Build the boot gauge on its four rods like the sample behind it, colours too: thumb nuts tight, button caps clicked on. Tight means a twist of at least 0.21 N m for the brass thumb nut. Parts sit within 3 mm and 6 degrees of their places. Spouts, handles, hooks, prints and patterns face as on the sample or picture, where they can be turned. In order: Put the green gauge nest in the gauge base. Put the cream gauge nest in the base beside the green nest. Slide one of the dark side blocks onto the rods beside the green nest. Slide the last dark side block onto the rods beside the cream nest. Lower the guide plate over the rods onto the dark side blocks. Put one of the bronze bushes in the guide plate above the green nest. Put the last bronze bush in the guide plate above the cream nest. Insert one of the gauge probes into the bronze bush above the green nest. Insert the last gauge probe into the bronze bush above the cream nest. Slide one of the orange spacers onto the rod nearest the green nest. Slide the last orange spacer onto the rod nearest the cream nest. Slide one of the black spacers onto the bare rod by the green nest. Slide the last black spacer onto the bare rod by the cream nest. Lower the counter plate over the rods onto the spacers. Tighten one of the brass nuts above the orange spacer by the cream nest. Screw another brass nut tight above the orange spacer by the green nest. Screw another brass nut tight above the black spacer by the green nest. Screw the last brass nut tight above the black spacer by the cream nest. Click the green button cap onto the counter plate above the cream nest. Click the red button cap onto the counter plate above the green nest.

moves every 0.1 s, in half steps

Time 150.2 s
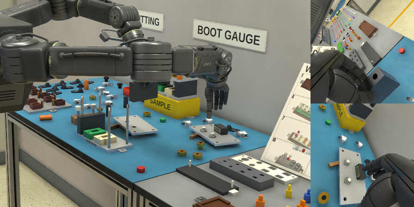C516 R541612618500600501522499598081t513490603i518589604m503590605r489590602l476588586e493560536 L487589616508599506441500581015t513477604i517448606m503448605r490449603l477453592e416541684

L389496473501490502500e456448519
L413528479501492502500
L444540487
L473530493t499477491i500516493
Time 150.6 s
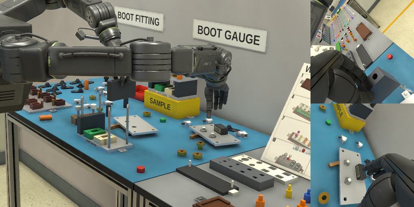C516 R540612618500600501522499598081t513490603i518589604m503590605r489590602l476588586e493560536 L472591612508599507437500578015t513477604i517448606m503448605r490449603l477453592e410534686

L487518498
hold
hold
hold
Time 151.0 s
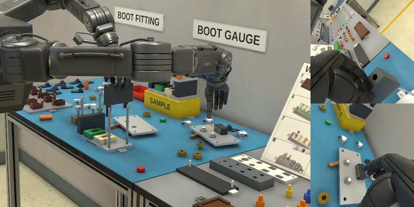C516 R541612619500600501522499598081t513490603i518589604m503590605r489590602l476588586e493560536 L471593612507600507437499578015t513477604i517449606m503448605r490449603l477453592e410534686

hold
L497500499500506500500
L499504498499512498500
L497506499
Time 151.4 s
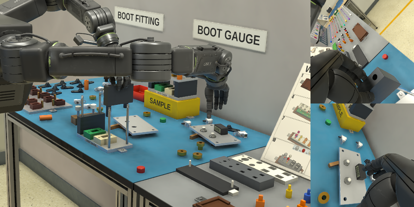C516 R540612618500600501522499598081t513490603i518589604m503590605r489590602l476588586e493560536 L471594611508600506440500580015t513477604i517449606m503448605r490449603l477453592e410535687

L497508499
L497508499500502500500
L497508499
L497508499t499476491i500515495m500504499r500505498
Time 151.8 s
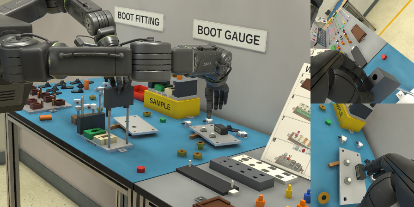C516 R540612618500600501522499598081t513490603i518589604m503590605r489590602l476588586e493560536 L471596611508600506441500581015t513477604i517449606m503448605r490449603l477453592e411537687

L497508502
L497510502
L496510500
L496510500
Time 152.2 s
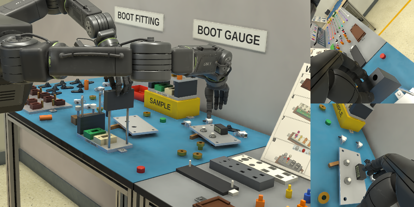C516 R540612618500600501522499598081t513490603i518589604m503590605r489590602l476588586e493560536 L471598611508600506441500581015t512477604i519449606m503448605r489449603l477453592e411538687

L496510500
hold
L496504500
hold
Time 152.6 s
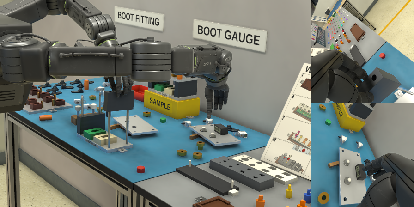C516 R540612619500600501522499598081t513490603i518589604m503590605r489590602l476588586e493560536 L471598612508600506441500581015t511477604i519449606m503448605r489449603l477453592e412539687

L497496499
hold
Lt502476491r501506497
L496498500
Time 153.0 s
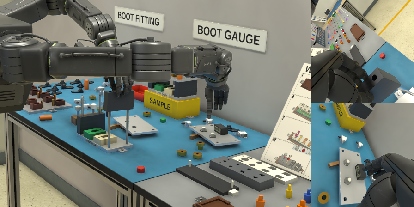C516 R540612618500600501522499598081t513490603i518589604m503590605r489590602l476588586e493560536 L471598611508600506441500581015t512477604i519449606m503448605r489449602l477453592e412539687

hold
hold
L497498499500498500500
L497498499500494500500
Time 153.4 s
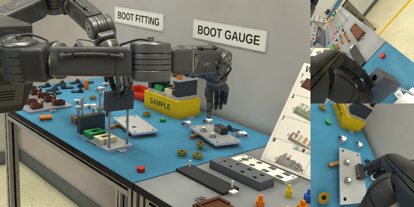C516 R540612618500600501522499598081t513490603i518589604m503590605r489590602l476588586e493560536 L471598611508600506441500581015t512477604i519449606m503448605r489449602l477453592e412539687

L498500501500490500500
hold
hold
hold
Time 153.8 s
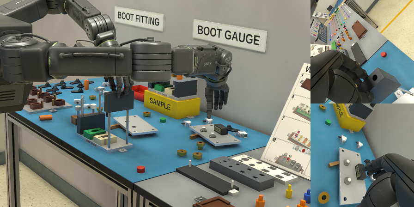C516 R540612618500600501522499598081t513490603i518589604m503590605r489590602l476588586e493560536 L471599612507600506438500578015t512477604i519449606m503448605r489449602l477453592e412538687

L497498499
L497502499500502500500
L496502500500504500500
L496502500
hold
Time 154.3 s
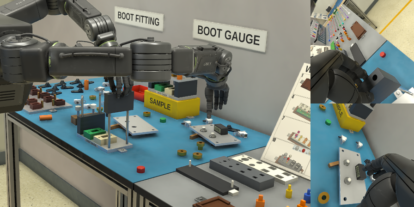C516 R541612619500600501522499598081t513490603i518589604m503590605r489590602l476588586e493560536 L471599612507600506439500579015t512477604i519449606m503448605r489449602l477453592e412538687

Lt502476491i497516493r501505498
hold
hold
L497506499
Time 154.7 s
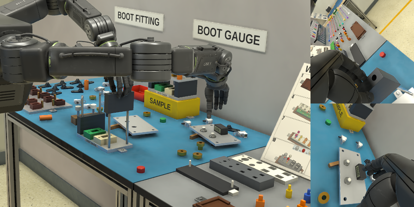C516 R540612618500600501522499598081t513490603i518589604m503590605r489590602l476588586e493560536 L471599611507600506439500579015t512477604i517449606m503448605r490449602l477453592e412539687

L496518500
L496534500
L496548500
L498560501
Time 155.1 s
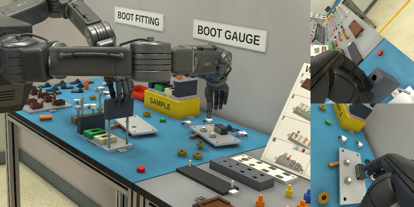C516 R540612618500600501522499598081t513490603i518589604m503590605r489590602l476588586e493560536 L471604611507600506439500579015t512477604i517449606m503448605r490449602l477453592e413541687

L498570501e517532497
L498576501e519536493
L498576501e518538494
L498568501
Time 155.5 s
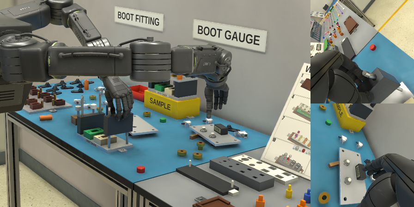C516 R540612618500600501522499598081t513490603i518589604m503590605r489590602l476588586e493560536 L471618611507600506439500579015t512477604i516449606m503448605r490449602l477453592e416546686

L498558501t503476491i500515494r500503499
L497542502
L498532501t502482494i500511496m500503499
L498522501t500494499i500504499m500501500r500501500
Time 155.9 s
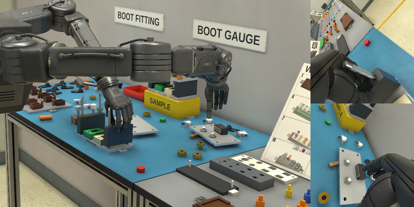C516 R540612618500600501522499598081t513490603i518589604m503590605r489590602l476588586e493560536 L471625611507600506439500579016t512477604i517449606m503448605r490449602l477453592e418552686

L498514501t500501500i500499500m500499500r501500500l500499500
Lt500501500r500499500l500498500
Lt500501500i500498500m500498500r500498500l500497500
L497500502t500502500i500498500m500497500r500497500l500497500
Lt500505500i500493500m500494500r500494500l500494500
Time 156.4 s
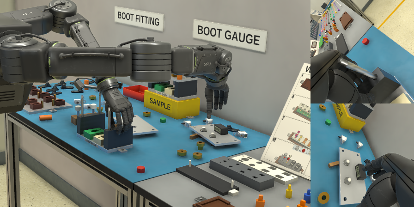C516 R540612619500600501522499598081t513490603i518589604m503590605r489590602l476588586e493560536 L471627611507600506439500579021t512480605i517446606m503446606r490447602l477451592e418553686

Lt500506500i500491500m500492500r500492500l500489500
L497498499t500503500i501493500r500493500
L497484499l500491500
L497468499t500499500
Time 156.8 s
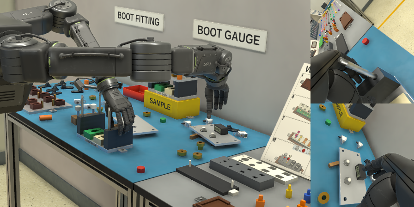C516 R540612618500600501522499598081t513490603i518589604m503590605r489590602l476588586e493560536 L471626612507600506439500579033t512484605i517438606m503439606r490439602l477441592e418553686

L498446501498500501500
L498434501496500505500i500501499
L498450501492500510500e488476507
L498474501489500513500e494496506
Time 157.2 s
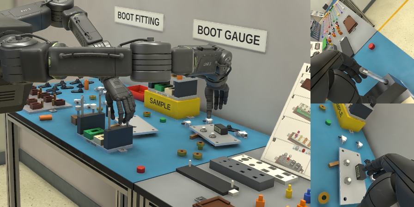C516 R540612618500600501522499598081t513490603i518589604m503590605r489590602l476588586e493560536 L471617612505600504439500579032t512484605i518439605m503438606r490438602l477437592e416548687

L498494501490500511500e499510505
hold
hold
hold
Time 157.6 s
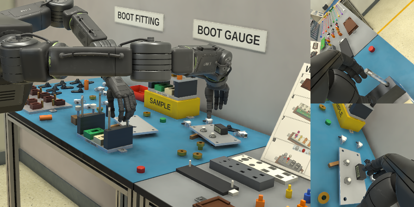C516 R541612619500600501522499598081t513490603i518589604m503590605r489590602l476588586e493560536 L471617612500600500439500579032t512483605i518439605m503438606r490438602l477437592e416549687

hold
Li500498501m500501499
Lt500506501i499491502m500508496r500505498l500501500
Lt500516501i497482501m501521481r500516489l502512497
Lt501523499i496477498m502522468r501526473l505527484
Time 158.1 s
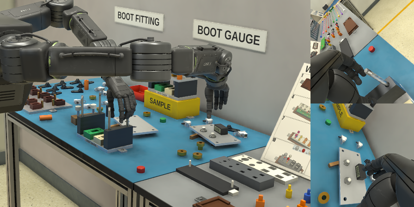C516 R540612618500600501522499598081t513490603i518589604m503590605r489590602l476588586e493560536 L471617612500600500439500579038t512490606i516429607m503448599r490445599l477440591e416549687

Lt500521498i496482497m502515465r502522462l505528468
Lm501506479r502512469l503516464
Lm500501490r501503484l501505476
Lm500500495r500500495l500500490
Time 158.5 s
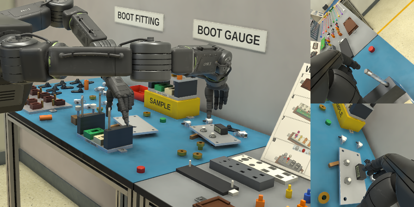C516 R540612618500600501522499598081t513490603i518589604m503590605r489590602l476588586e493560536 L471617611500600500439500579059t512509604i513411604m505464566r492467561l482468557e416549687

Lr500499496l500499496
Ll500499498
Ri501500500r500493501l500499501
Rm501500500r500468497l501483506 Lr500500499
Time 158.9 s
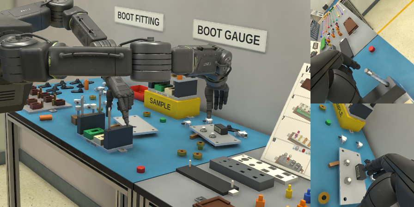C516 R540612619500600501522499598081t513490603i518589604m503590605r489590602l476588586e493560536 L471617612500600500439500579060t512510603i513411604m505463562r492466557l482467550e416549687

Ri502500500m502500500r501447475l505456499
Rr502455458l506448476
Rr501477462l504465460
Rl501489469
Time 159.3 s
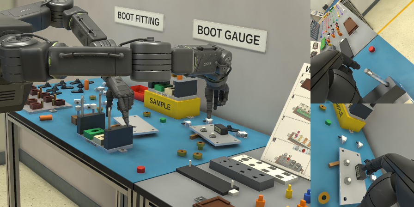C516 R540612618500600501522499598081t513490603i520589604m505590605r491534565l482532566e493560536 L471617612500600500439500579060t512510603i513411604m505463562r492466556l482467550e416549687

Rl500501486
Rr501500498l500500495
R493506500t500505501i500492501m500494500r500501496l501500497 L502492503t500490501i500505501
R487522501t500511501i500486501m500489500r500501496 L512478509t500485501i500511501
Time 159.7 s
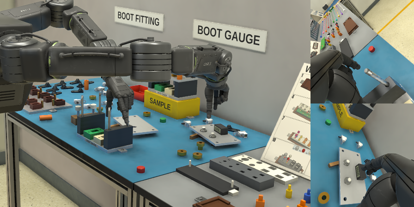C516 R540612618500600501522499598081t513491604i520587605m505588605r492533558l482533551e493560536 L471616612500600500439500579057t512508604i513413604m505463562r492466556l482467550e416549687

R478548499t500512501i500487500m500488500l500500499 L536472525500502500500t500485501i500511501
R469574499t500512500i500489500m500488500 L566474545500506500500t500490500i500512500
R467584499t500512500i500490500m500488500 L588490571500510500500i500506500
R470574501t500511500i500495500m500489500 L595506590500514500500i500505500e513566499
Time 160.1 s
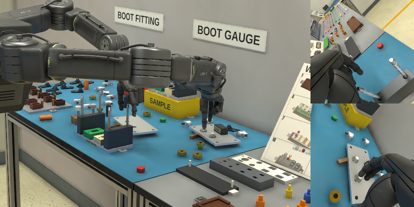C516 R537623618500600500522500598053t513506605i520570605m505573605r491534556l482533550e493564534 L480613618500600500441500581035t512493604i513427605m505463562r492466556l482467550e416553688

R479552501500498500500t500506500i500495500m500495500 L580524608500516500500t500495500i500503500r500500499
Rt499500500i500499500m500499500 L553536622500518500500t501489499i501510500m500500498r500500498l500500498
Rt500508499i500494500m500496499r500500499l501500499 L516546630499518498500t500498500i500503500m500500501r500500499l500501500
Rt500501500i500499500m500498500r501500500l501500500 L479552631501518497500t501504500i500498500m500500501
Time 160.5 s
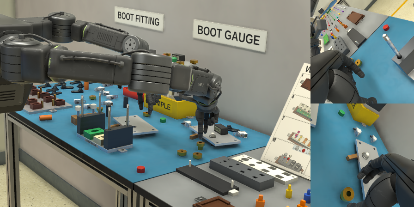C516 R534629618500600501521500598042t512512604i520566605m505567605r491534555l482533550e493567534 L491618637499600499449500586024t513485604i513434605m505463561r492466555l482467549e416564690

Rt501507499i500496499m500496499r500500499 L452554623502516499500t500506500r500500501l500500501e442542551
Rt500498500i500502500m500501500r500500501 L436554612502514499500e435536552
L437550590500510500500e442526543
L447544564
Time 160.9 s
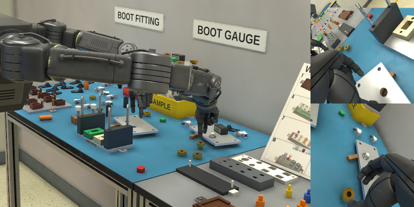C516 R534629618500600501521499598036t513515604i520564605m505565605r492534556l483533550e493567534 L484626654500600500456500590032t513491604i513430605m505463563r492466555l482467550e405571699

L465530539501504502500
L481518518
Rr500500499
hold
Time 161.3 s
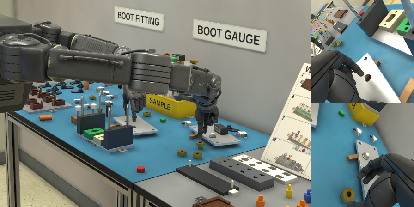C516 R534629618500600500521500598040t512513604i520566605m505566605r492534556l483533550e493567534 L479631661499600500458500591032t513491604i513430605m505463563r492466556l482467550e402573701

hold
hold
L501516497509500504500
L501532497517500506500
L501538497517500506500
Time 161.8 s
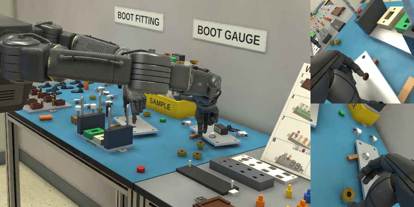C516 R534629618500600500521500598040t512513604i520566605m505566605r492534555l483533550e493567534 L479633661497600504458496591032t513491604i513430605m505463563r492466556l482467550e403573700

L500532496
L491520489
L482508481
L476502475
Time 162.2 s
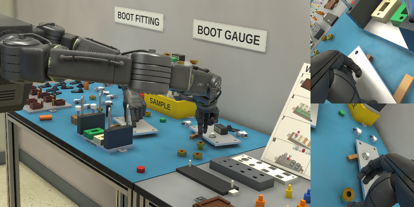C516 R534629618500600500521500598040t512513604i520566605m505566605r492534555l483533550e493567534 L478638659496600508458491590031t512491604i513431605m505463563r492466556l482467550e404574699

L474500471
L473500470
L474500471e499488503
L479500475t501500501i500497500e501490502
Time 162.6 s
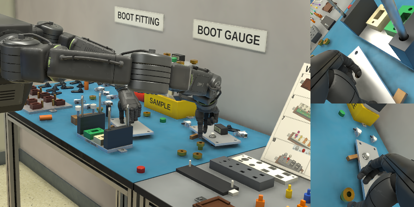C516 R534629618500600500521500598040t512513604i520566605m505566605r492534555l483533550e493567534 L474638655496600509458491590031t512491604i513432605m505463563r492466556l482467550e403573701

Re501496506 L485502483t501496500i500502500e498498501
L492504498491500496500t500494500i500505500e485518506
L495506512482500492500i500505500
L497508515t500501500i500502500
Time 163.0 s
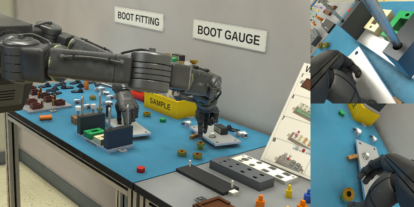C516 R534629618500600501521499598040t512513604i520566605m505566605r492534555l483533550e493566534 L473638653498600504458495591027t512489604i512434605m505463563r492466556l482467550e401574702

L497508511490500494500t501490499i501511498m500500499r500500499l500500499
Lt502480496i503521495m500500497r500500497l500500498
Lt503471493i504528492
Lt502476495i503524494m500500497l501500498
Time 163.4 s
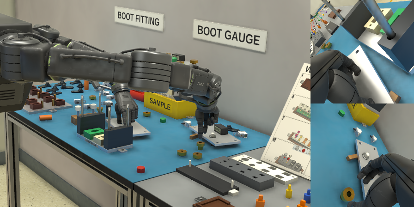C516 R534629618500600500521500598040t512513604i520566605m505566605r492534555l483533550e493566534 L473640655500600500458500591021t513485604i514440605m505463560r492466553l482467549e399576702

Lt500485497i500513497m500500497r500500498l501499498
Lt500492499i499505500r500500498
Lm500500497r500500498l500500498
Li500507499r500500498l500500498
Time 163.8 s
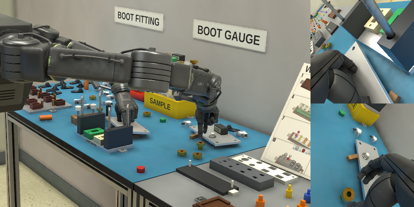C516 R534629618500600500521500598040t512513604i520566605m505566605r492534555l483533550e493566534 L473640655500600500458500591017t513483604i513442605m505463557r492466551l483466547e399576702

Lm500500498r500500498
Li501509498m500500498r500500498l500500498
hold
hold
Li501508498m500499498r499499499l500499499
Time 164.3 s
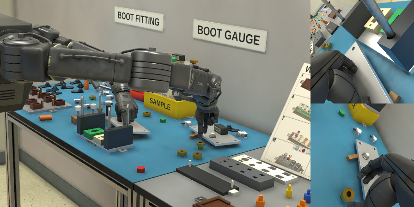C516 R534629618500600500521500598040t512513604i520566605m505566605r492534555l483533550e493566534 L473640655500600500458500591018t513483604i513442605m505463554r492467549l482466544e399576702

hold
L499496498
hold
Lt501490498i500507499r500499499l500499499
L497496499
hold
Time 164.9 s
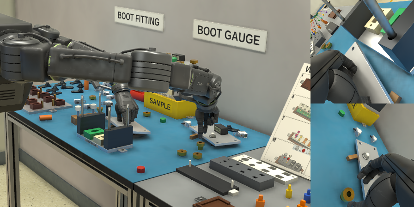C516 R534629618500600500521500598040t512513604i520566605m505566605r492534555l483533550e493566534 L473639654500600500458500591018t513483604i513441604m505462552r491465547l482465543e399576702

hold
L497488499t501492499i501507499r500499500
L497480499t501493499
L497464499i501506499
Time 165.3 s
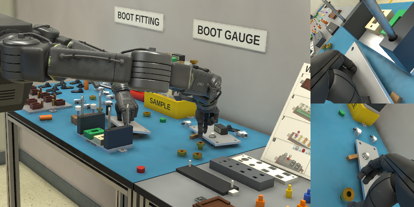C516 R534629618500600500521500598040t512513604i520566605m505566605r492534555l483533550e493566534 L473638654500600500458500591018t514483604i513441605m505462552r492464547l482465542e399576703

L497448499t500494499
L495428496e497464506
L492410491t500492499i501507499e495454508
L487396482t500490498i501509498e497442506
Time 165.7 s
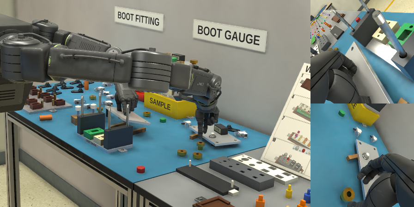C516 R534629618500600500521500598040t512513604i520566605m505566605r492534555l483533550e493566534 L473628654500600500458500591019t514483604i513441605m505462552r492464547l482465542e398571704

L482388469t500488498i502511498e498442504
L473390453500498500500t500486497i502513497e494438501
L464396440502496499500t500484496i502515496e493436500
L455414424508490493500t500482496i501516496e492432498
